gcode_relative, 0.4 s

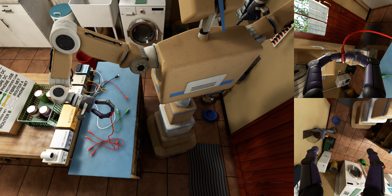R 227 -438 441, 0 0 -100, 0 100 0, 126, tips 0 -74 146, 0 74 147. L -143 444 435, -37 -81 -45, -15 53 -84, 5, tips 0 11 130, 0 -11 130. Base. Camera -453 344 1077, 47 -9 -88, -24 -97 -3

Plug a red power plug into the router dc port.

T1 G91 G1 X-0.3 Y0.2 Z0.1
T2 G91 G1 X-2.5 Y-8.2 Z-9.3 A-2.2 B0.4 C0.6 S0.0
